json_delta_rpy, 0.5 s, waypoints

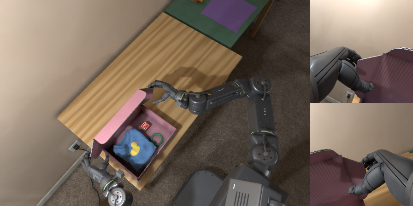R 571 -177 244, 62 62 -48, 77 -60 22, 60, tips 13 3 104, 18 75 106, 3 76 105, -10 76 102, -23 77 91. L 579 164 243, 63 -61 -48, -76 -61 -22, 60, tips 13 -3 104, 18 -75 105, 3 -76 105, -10 -76 102, -23 -78 91. Base. Camera 275 125 1116, 27 -29 -92, -78 -62 -4

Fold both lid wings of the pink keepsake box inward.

{"right": {"position": {"x": -11.6, "y": 4.4, "z": -2.8}, "rotation": {"roll": 0.0, "pitch": 0.3, "yaw": 0.3}, "thumb": {"thumb_x": 0.1, "thumb_y": 0.0, "thumb_z": 0.0}, "index": {"index_x": 0.0, "index_y": 0.2, "index_z": 0.0}, "middle": {"middle_x": 0.1, "middle_y": -0.5, "middle_z": -0.1}, "ring": {"ring_x": 0.1, "ring_y": 0.1, "ring_z": 0.3}, "little": {"little_x": 0.1, "little_y": -0.2, "little_z": -0.2}}, "left": {"position": {"x": -20.3, "y": -11.1, "z": -2.0}, "rotation": {"roll": -0.1, "pitch": 0.3, "yaw": -0.7}, "thumb": {"thumb_x": -0.1, "thumb_y": -0.5, "thumb_z": -0.1}, "index": {"index_x": 0.2, "index_y": -0.7, "index_z": 0.0}, "middle": {"middle_x": 0.0, "middle_y": -0.2, "middle_z": 0.0}, "ring": {"ring_x": 0.0, "ring_y": 0.2, "ring_z": 0.0}, "little": {"little_x": -0.1, "little_y": 0.6, "little_z": -0.2}}, "base": {"forward": 0.1, "left": -0.2, "turn_left": 0.0}}
